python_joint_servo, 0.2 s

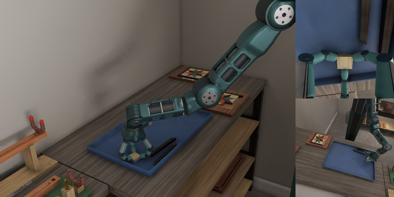R joints -39 33 50 -40 -79 -93, 502 249 11, 0 0 -100, -75 66 0, 43, tips 0 -30 137, 26 15 137, -25 14 136. Torso joints 789. Base. Camera -191 1090 791, 53 -73 -43, -82 -57 -5
arm.servo_j([-0.675, 0.583, 0.871, -0.700, -1.373, -1.624])
arm.gripper.move(0.043)
arm.move_thumb(0.000, -0.030, 0.137)
arm.move_index(0.026, 0.015, 0.137)
arm.move_middle(-0.025, 0.014, 0.136)
torso.move(0.789)
base.move(0.000, 0.000, 0.000)

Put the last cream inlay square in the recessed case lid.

arm.servo_j([-0.675, 0.580, 0.890, -0.698, -1.385, -1.635])
arm.gripper.move(0.028)
arm.move_thumb(0.000, -0.027, 0.135)
arm.move_index(0.024, 0.014, 0.135)
arm.move_middle(-0.023, 0.014, 0.135)
